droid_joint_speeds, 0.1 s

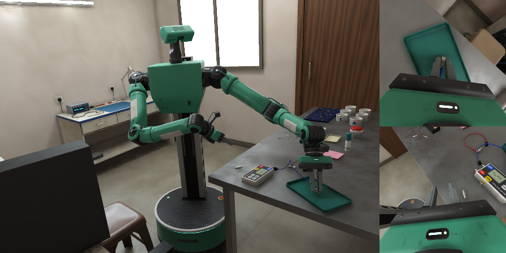R joints 51 -8 -65 79 -99 70 -48, 434 310 938, -37 70 -61, 88 47 0, 30. L joints 42 50 -23 57 -120 64 -16, 725 641 853, 50 -3 -86, -5 -100 1, 13. Torso joints 653. Camera 1662 355 1422, -94 -18 -30, -16 98 -9

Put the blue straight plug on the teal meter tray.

[0.00, 0.00, 0.00, 0.00, 0.00, 0.00, 0.00, 0.73, -0.02, -0.01, -0.01, -0.02, 0.00, -0.04, -0.01, 1.00, 0.000]
